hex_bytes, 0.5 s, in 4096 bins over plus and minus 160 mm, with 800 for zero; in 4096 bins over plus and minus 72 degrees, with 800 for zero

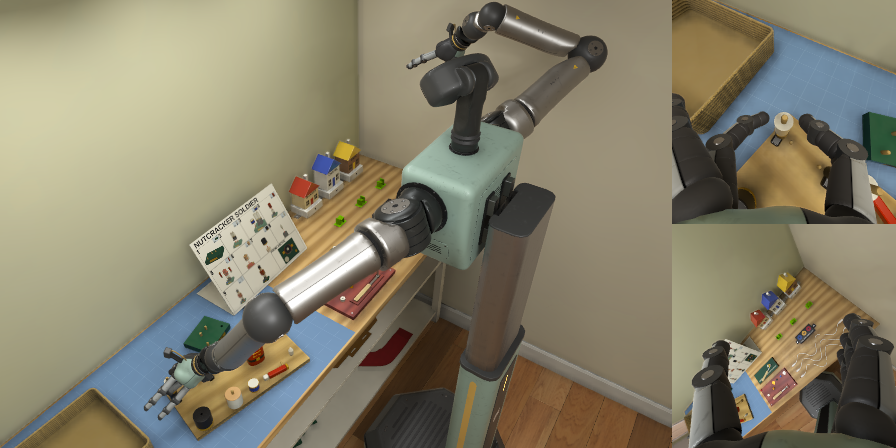R 282 737 1664, -43 77 47, 90 36 24, 126, tips 0 -75 145, 23 74 147, 0 74 147, -23 74 147. L -511 1255 862, -75 64 16, 20 0 98, 34, tips 0 27 145, 23 -103 129, 0 -25 146, -23 -103 129. Base. Camera 1366, -2 64 77, 100 4 0

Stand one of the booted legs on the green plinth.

8008008008008008000008008008008008008008008008008008008007797FC865800800800BCF8007F47FF8008008008008187FA800800800800800800
